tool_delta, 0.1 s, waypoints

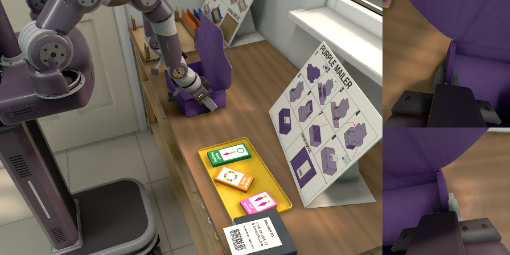R 21 766 1014, 48 86 18, 35 0 -93, 14. L -61 768 1229, 50 84 19, 35 0 -94, 13. Base. Camera 793, -4 65 76, 100 7 0

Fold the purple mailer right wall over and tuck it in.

R495498509501504500498 L499500502500501501495 B500500500
